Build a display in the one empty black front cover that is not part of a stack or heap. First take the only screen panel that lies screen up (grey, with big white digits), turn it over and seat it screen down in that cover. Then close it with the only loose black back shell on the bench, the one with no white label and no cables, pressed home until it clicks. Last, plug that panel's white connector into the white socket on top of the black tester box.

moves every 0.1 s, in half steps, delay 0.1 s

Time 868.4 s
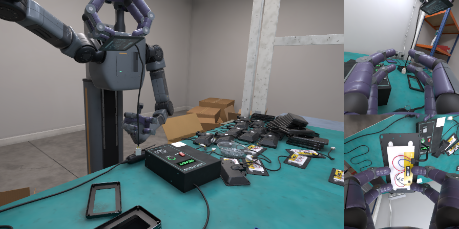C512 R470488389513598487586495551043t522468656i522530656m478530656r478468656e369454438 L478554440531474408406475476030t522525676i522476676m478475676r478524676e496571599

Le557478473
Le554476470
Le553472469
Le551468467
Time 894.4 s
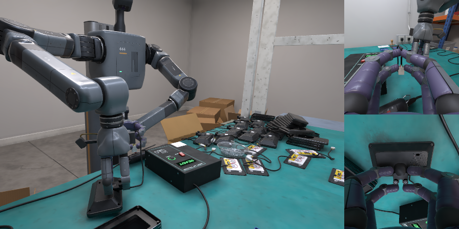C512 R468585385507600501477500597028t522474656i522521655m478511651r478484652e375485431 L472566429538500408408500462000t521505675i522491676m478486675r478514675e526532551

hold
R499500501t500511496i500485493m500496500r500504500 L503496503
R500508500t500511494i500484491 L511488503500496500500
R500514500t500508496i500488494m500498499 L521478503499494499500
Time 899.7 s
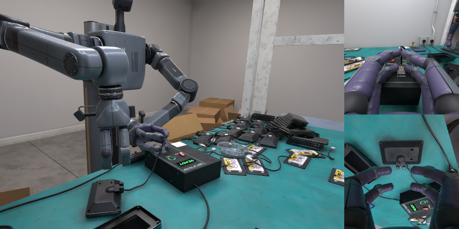C512 R468567385507600501477500597040t523470656i522530656m478530656r478470656e371481432 L496569434562497421421501438000t521505675i522491676m478486675r478514675e527535555

L500516500
L500514500
L501508501501502501500
L501506501t501475484i500540474m500539477r500461477
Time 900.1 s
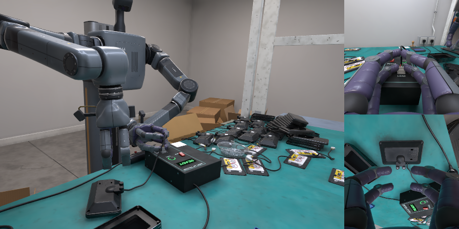C512 R468567385507600501477500597040t523470656i522530656m478530656r478470656e371481432 L496569434562497421421501438000t521505675i522491676m478485675r478514675e527535555

Lt501491493i500520488m500522489r500478489
Lt501511500i500495498m500500499r500501499
L500506500t501518501i500485500m500491500r500509500
Lt501519502i500482501m500490501r500510500
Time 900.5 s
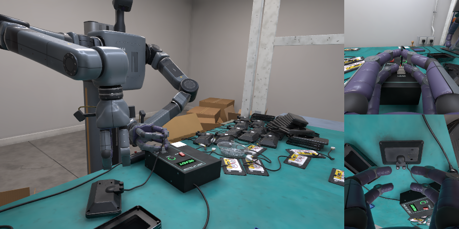C512 R468567385507600501477500597040t523470656i522530656m478530656r478470656e371481432 L496569434561498421421501439000t521507674i522492675m478485675r478515676e528534555

Lt501513501i500485502m500490501r500510501
Lt500503501i500495501m500496501r500511502
Lt500499500m500499500r500511502
L493502507m500502500
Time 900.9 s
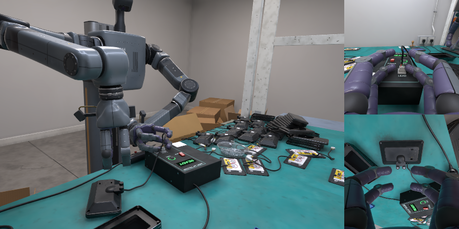C512 R468567385507600501477500597040t523470656i522530656m478530656r478470656e371481432 L496569434561498421421501439032t522526676i522475676m478475676r478520675e528535555

L482496519i500501500r500510502
L473488533
L465476545r500502501
L462470550r500496500
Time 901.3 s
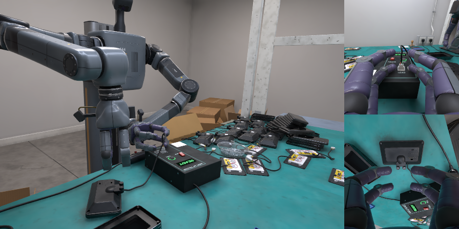C512 R468568384507600502477500597040t523470656i522530656m478530656r478470656e371481432 L493568438561498421421501439029t522524676i522476676m478476676r478530676e529535557

L460466552499498499500r500494499
L469474541
L485488519
Lr500498500
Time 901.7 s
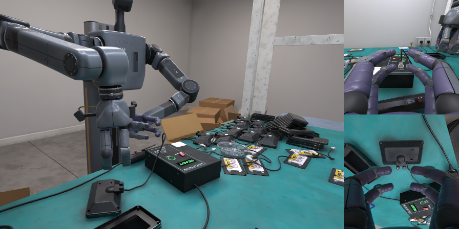C512 R468567385507600502477500597040t523470656i522530656m478530656r478470656e371481432 L485562448561498421421501439029t522524676i522476676m478477676r478525676e529536559

hold
hold
hold
hold
